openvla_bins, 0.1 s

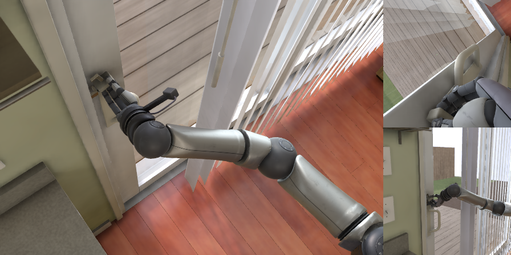R -173 -98 931, -60 -78 17, -5 25 97, 11, tips 11 28 104, 18 50 104, 4 54 105, -10 56 102. Camera 1985, 8 -38 -92

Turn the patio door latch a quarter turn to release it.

127 128 129 120 118 132 0 128 128 128 128 128 128 128 128 128 128 128 128
